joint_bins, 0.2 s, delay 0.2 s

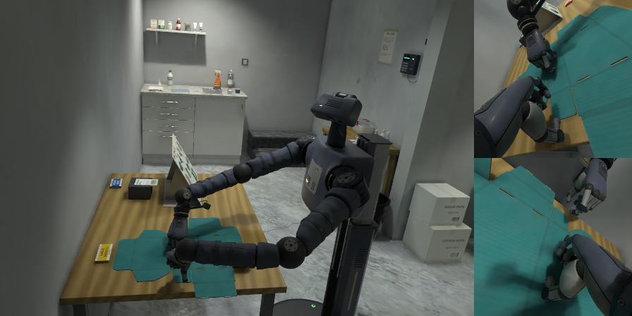R joints 65 4 -67 41 90 -60 -59, 638 30 -1, 1 1 -100, 14 99 1, 27, tips 16 17 106, 16 76 108, 6 43 75, -10 40 66, -21 39 60. L joints 60 34 -57 54 104 -70 -73, 637 211 33, 3 -12 -99, -21 97 -13, 28, tips 16 -17 106, 16 -76 107, 6 -43 75, -10 -40 66, -21 -39 60. Torso joints 650. Base. Camera 654 1284 861, -16 -93 -34, -99 14 8

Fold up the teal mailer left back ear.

128 128 128 128 128 128 128 77 128 128 128 127 129 128 128 128 128 128 128 128 128 128 128 125 124 128 123 127 131 124 73 128 128 128 128 128 128 128 128 128 128 128 128 128 128 128 128 128 128 128
